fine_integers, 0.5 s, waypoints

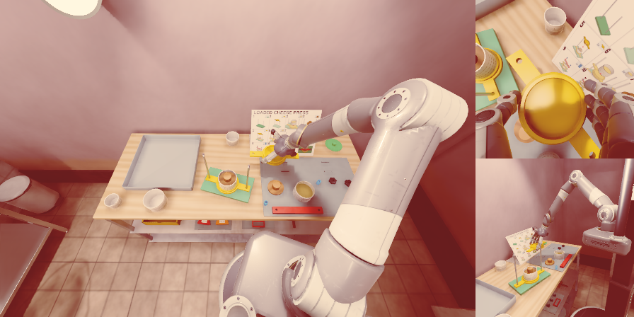R 629 194 191, 27 38 -89, 90 -43 9, 120, tips 0 -76 177, 30 63 179, 0 67 178, -30 73 178. Base. Head 19 55. Camera 8 181 981, 54 19 -82, 33 -94 0
62903,19423,19066,-24230,-15724,-6611,11989,0,-7576,17654,3034,6251,17891,0,6744,17830,-3034,7326,17752,0,0,0,3391,9659

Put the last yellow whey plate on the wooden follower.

58248,26052,27960,-25221,-14494,-6729,10533,0,-6529,17798,3034,6288,17869,0,6244,17872,-3034,6238,17870,0,2,9,3385,9659
